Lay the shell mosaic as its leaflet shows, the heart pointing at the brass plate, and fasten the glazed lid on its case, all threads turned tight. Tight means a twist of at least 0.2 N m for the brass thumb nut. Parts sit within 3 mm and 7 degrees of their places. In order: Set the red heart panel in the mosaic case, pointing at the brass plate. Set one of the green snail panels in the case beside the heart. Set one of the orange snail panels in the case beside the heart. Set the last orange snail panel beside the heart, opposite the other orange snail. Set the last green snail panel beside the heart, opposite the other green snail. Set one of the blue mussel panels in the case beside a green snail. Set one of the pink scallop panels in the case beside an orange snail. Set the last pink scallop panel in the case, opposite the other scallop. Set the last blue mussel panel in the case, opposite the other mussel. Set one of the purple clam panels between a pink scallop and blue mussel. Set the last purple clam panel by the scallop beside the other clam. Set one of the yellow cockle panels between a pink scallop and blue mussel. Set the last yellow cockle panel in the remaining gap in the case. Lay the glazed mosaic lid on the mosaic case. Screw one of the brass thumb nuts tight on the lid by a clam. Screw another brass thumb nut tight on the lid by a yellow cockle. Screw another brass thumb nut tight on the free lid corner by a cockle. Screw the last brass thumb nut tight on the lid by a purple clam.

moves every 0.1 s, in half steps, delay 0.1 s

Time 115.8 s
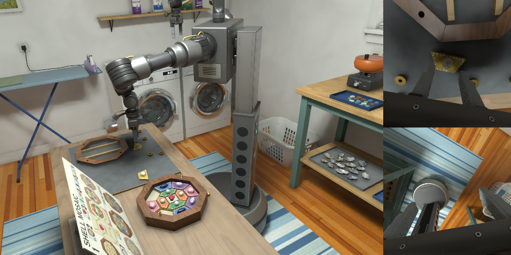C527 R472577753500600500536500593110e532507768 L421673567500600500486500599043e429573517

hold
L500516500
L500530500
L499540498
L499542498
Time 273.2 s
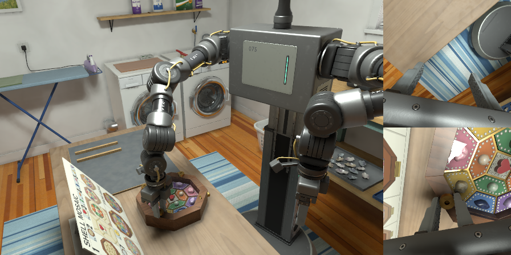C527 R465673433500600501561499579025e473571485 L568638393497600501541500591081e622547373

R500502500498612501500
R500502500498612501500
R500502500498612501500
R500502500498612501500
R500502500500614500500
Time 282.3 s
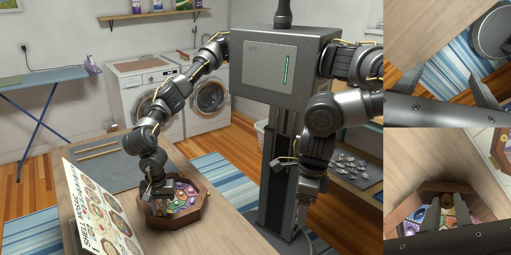C527 R465673433500600500401500490023e475592490 L568638394497600501541500591081e622547373

hold
hold
R500502500500496500511
hold
hold
hold
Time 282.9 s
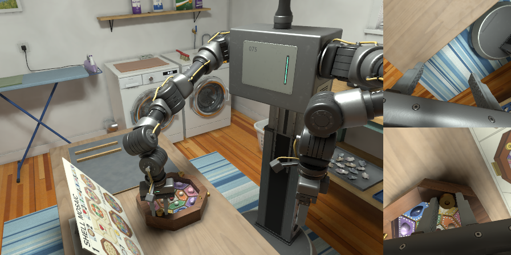C527 R465673433500600500401500486034e475591490 L568638394497600501541500591081e622547373

hold
hold
R500482500
R498460501500498500506e476460503
R496434511500486500500e451430517
R495428534500470500500e430418535
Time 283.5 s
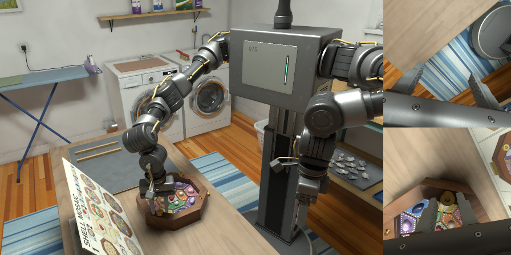C527 R465669433499600500401499485034e473588491 L568638393497600501541500591081e622547373

R492452573502456499500e413436568
R488490608502448499500e407448592
R486512627502442499500e412448603
R487518631502440499500e427448596
R488518630503442497500e439466601
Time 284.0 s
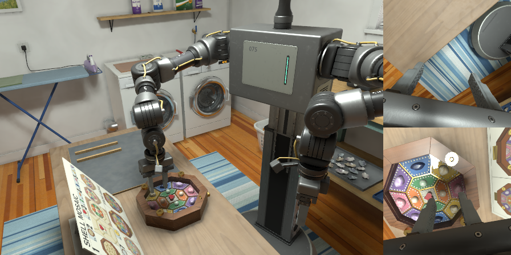C527 R463660453498600500414498449040e452573508 L568638394497600501541500591081e623547373

R489516627502442499500e448482604
R487516625500442497500
R487518625500442497500
R486518627502442499500
R487518625500442500500
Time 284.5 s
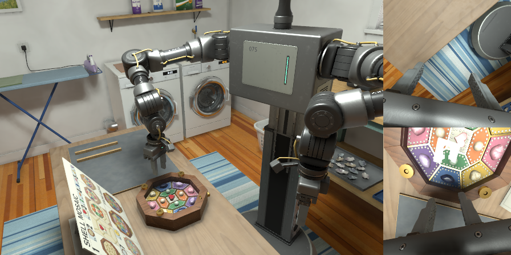C527 R461664482499600500446500416040e440569535 L569638393497600501541500591081e623547373

R487516622500442500500
R489518624502442499500
R487520625502442499500
R487524622500442500500
R488526614500444500500
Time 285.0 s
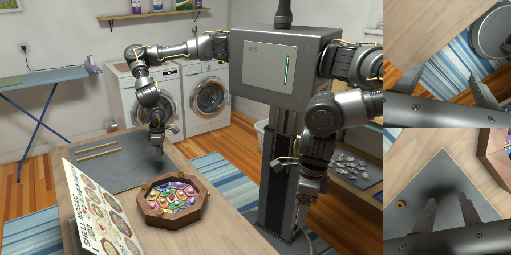C527 R457668518500600500501500400040e437570566 L568638393497600501541500591081e623547373

R488528608500448500500
R491524593500456500500
R494520575500466500500
R494514551500478500500
R496510532500488500500
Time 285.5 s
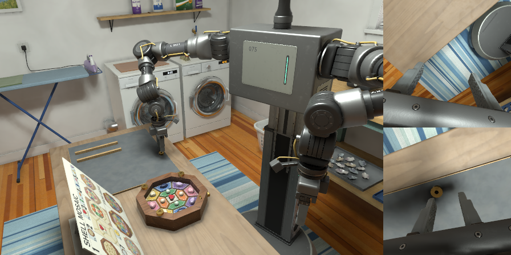C527 R455674542500600500539500408040e443571593 L568638394497600501541500591081e623547373

R497506518500494500500
hold
hold
hold
hold
hold
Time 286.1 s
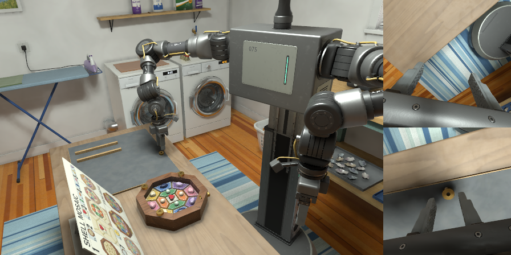C527 R455675548500600499547500412040e445570597 L568638394497600501541500591081e623547373

R500502497
hold
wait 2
R497516497
R496530495502502499500
R497540497
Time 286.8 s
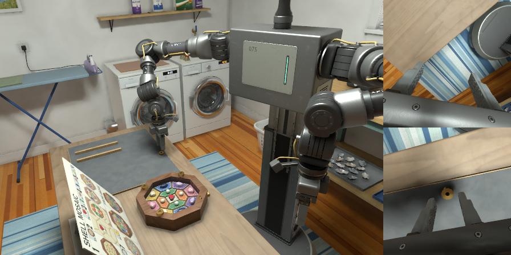C527 R454676548500600499547500412040e444571596 L568638394497600501541500591081e622547373

R499540498500502500500
R500534500
R500524500
R500514500
hold
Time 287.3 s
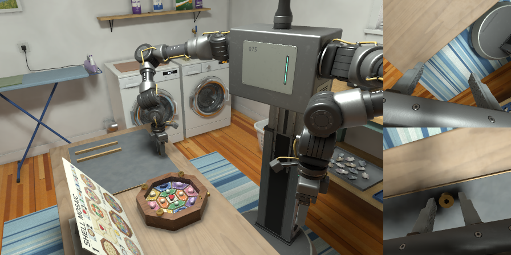C527 R454684547500600500546500411040e444575593 L568638394497600501541500591081e623547373

hold
R501502502500500500460
hold
hold
R500502500
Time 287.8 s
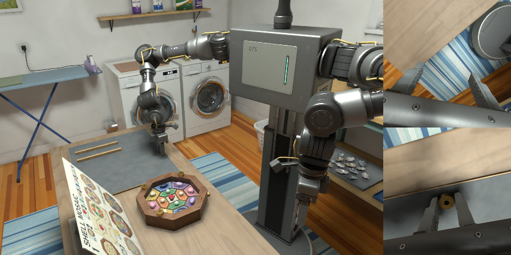C527 R454685547500600500546500411024e444576593 L568638394497600501541500591081e623547373

hold
hold
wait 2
R500482500
R502460499500496500500
R502434496500478500500e500458516
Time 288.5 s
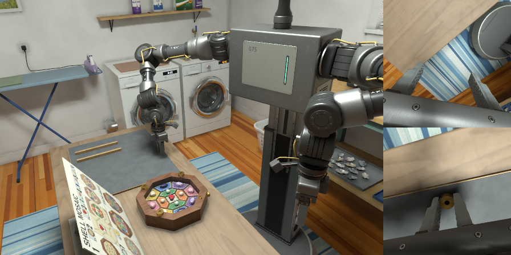C527 R454682547500600500546500411023e444575593 L568638394497600501541500591081e623547373

R507422486501454502500
R520432459503436500500
R534452433502424499500
R541474413502420499500
R546484407500420500500e474496385
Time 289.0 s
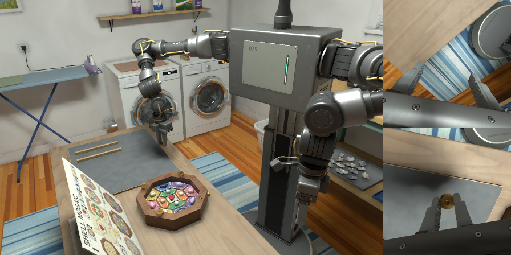C527 R458667540500600500578500437023e441568589 L569638394497600501541500591081e622547373

R548490405500422500500e479490372
R549490407500422500500e487490373
R548488405500420500500
R548490405499420498500
R548490405499422498500
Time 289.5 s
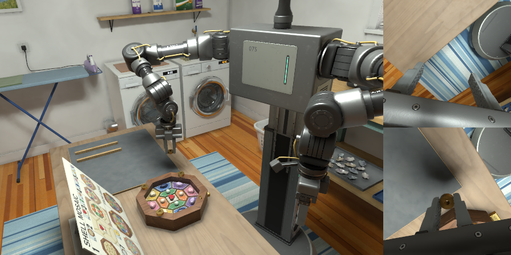C527 R469663515499600500600501504023e436567557 L568638394497600501541500591081e622547373

R548490405500422500500
R549490407500422500500
R549490407500420500500e535478388
R547490408500422500500e537480399
R548490405500422500500e542478402
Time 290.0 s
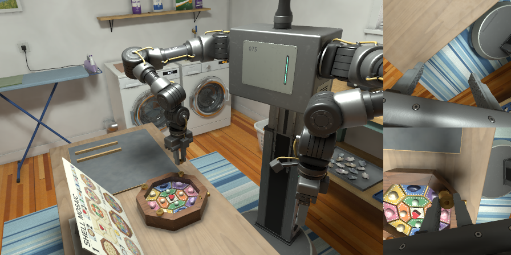C527 R483660489499600500567500574023e442566528 L568638394497600501541500591081e622547373

R549498407499422498500
R546506407499420498500
R544510411498424501500
R541512416498430501500
R536512429498440501500
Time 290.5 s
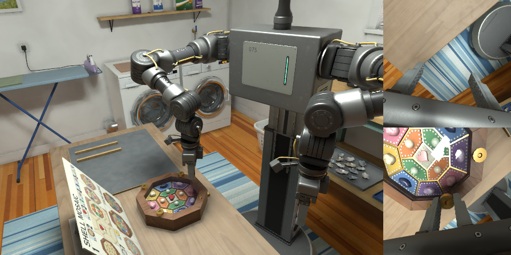C527 R494660465500600500505500600023e454564504 L568638394497600501541500591081e623547373

R529512442499452498500
R521510460499468498500
R515506471500480500500
R508504485
hold
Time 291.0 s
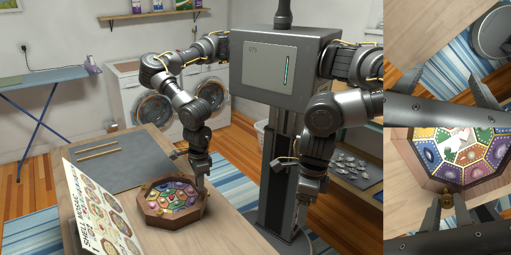C527 R500662452500600500472500596023e464565492 L568638394497600501541500591081e623547373

hold
hold
hold
hold
R500512500500492500500
R500524500500486500500
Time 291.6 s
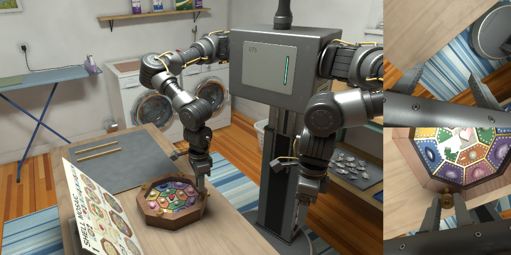C527 R501662452500600500472500596023e465565492 L568638394497600501541500591081e623547373

R500532500500482500500
R500534500498484501500
R499532498498490501500
R500526500
R501520502
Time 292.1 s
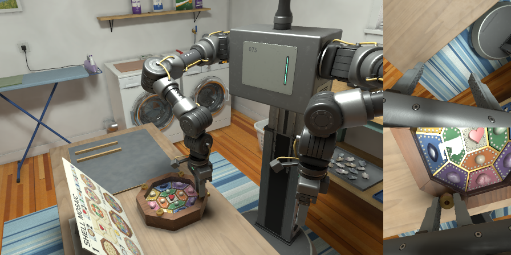C527 R501668452499600499461500592023e466569491 L568638394497600501541500591081e623547373

R500516500
R499512498
R500506500
hold
hold
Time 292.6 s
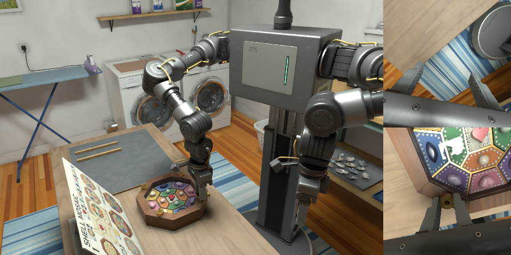C527 R501672452500600499460500592023e467571491 L568638394497600501541500591081e623547373

R500504500500544500500
R500504500500588500500
R500504500500610500500
R500504500500614500500
R500504500498614501500
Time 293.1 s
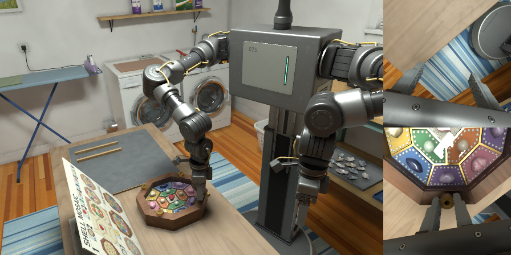C527 R501672452499600500518500598023e466575492 L568638394497600501541500591081e623547373

R500504500497614500500
R500504500497612500500e497502505
R498504501498612501500e500494500
R500504503498612501500e500488497
R500504503498612501500
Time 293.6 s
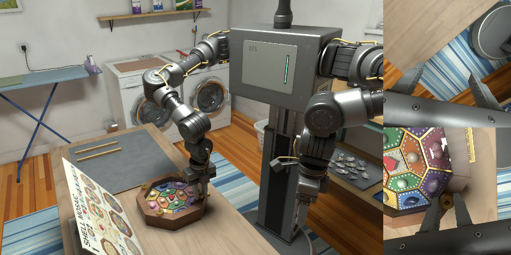C527 R501672452499600500589501546023e466579494 L568638394497600501541500591081e622546373

R501504502500612500500e500494497
R501504502500614500500e500492497
R501504502500612500500e500492497
R501504502500610500500e498496501
R501504502500612500500e498498501
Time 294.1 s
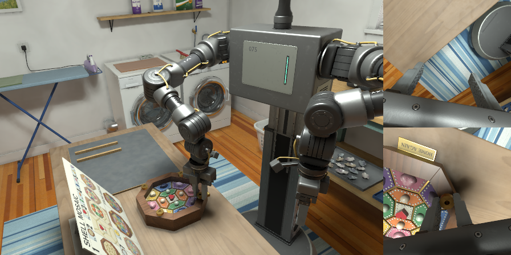C527 R500672452499600500581501441023e466579493 L568638394497600501541500591081e623547373

R501504502498612501500e498496501
R501504502498612501500e498498501
R501504502499612498500e497492500
R501504502499612498500
R501504502499612498500e499496498
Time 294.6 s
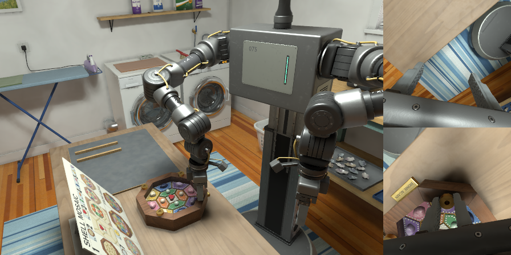C527 R500672452500600500495500400023e466578494 L568638394497600501541500591081e622547373

R501504502499612498500
R501504502498612501500e498498501
R501504502498614501500e498498501
R501504502497612500500e499492498
R501504502499612498500e497492500
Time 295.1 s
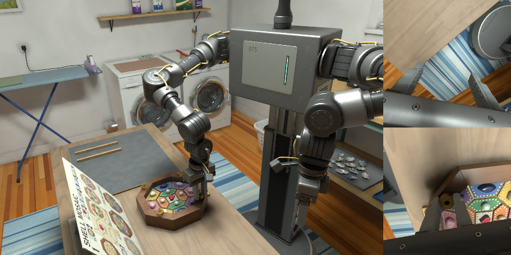C527 R500672452500600500413500451023e465579494 L568638394497600501541500591081e623547373

R500504500499612498500
R500504500500612500500e500500500
R500504500500606500515
R500504500500568500500
R500504500500524500500
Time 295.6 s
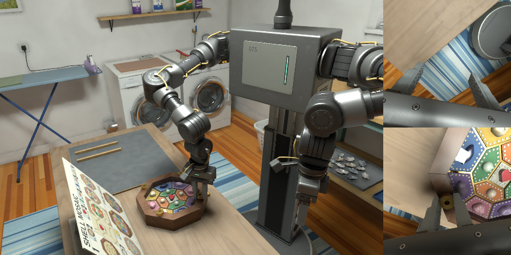C527 R501672452500600500407500537023e465580494 L568638394497600501541500591081e623547373

R500502500498462501500e499480496
R500500500500414500500
R500500500500390500500
R500502500500386500500e501468492
R500502500500384500500
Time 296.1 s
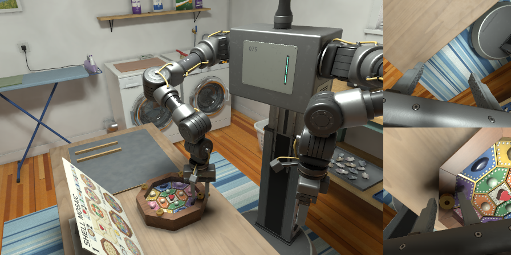C527 R501673452499600500400499501038e466577493 L568638394497600501541500591081e622547373

R500502500502386499500e507462486
R500502500502386499500
R500500500500386500500
R500500500500384500500
R499500498501386502500e512462487
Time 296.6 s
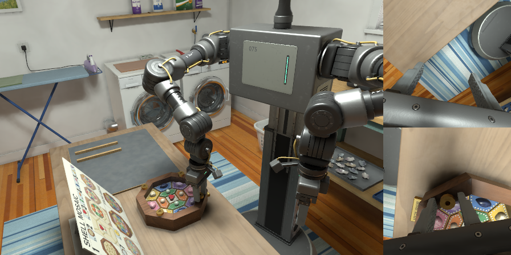C527 R501673452500600500456500410038e467570490 L568638393497600501541500591081e622547373

R500502500501386502500
R500502500500386500500e506480492
R500504503500386500500e497496500
R498502501500386500500e495492504
R499500498500386500500e497496503
